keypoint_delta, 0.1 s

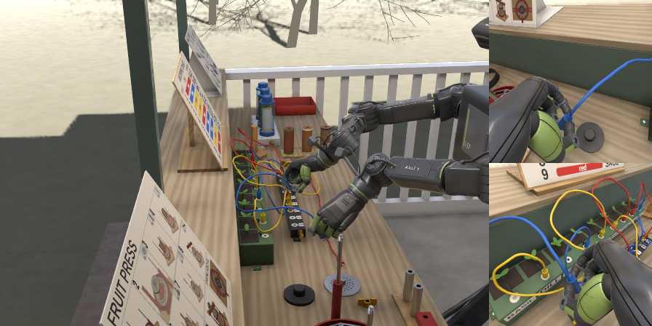R 124 706 1408, -41 87 -26, -54 0 84, 1, tips 18 36 105, 18 58 108, 6 45 63, -11 43 56, -22 42 51. L 172 684 1134, -33 89 31, 69 1 72, 1, tips 15 -36 105, 18 -59 107, 6 -45 62, -10 -43 55, -22 -42 50. Base. Camera 886, -1 40 92, 100 2 0

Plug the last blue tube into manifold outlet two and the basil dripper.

R497519445479490499485489492t502520488i504481488m500500500r500499500l501499501 L523516495471485508479486513t502492496i502510494m500500500r500500500l500500501 B500500500
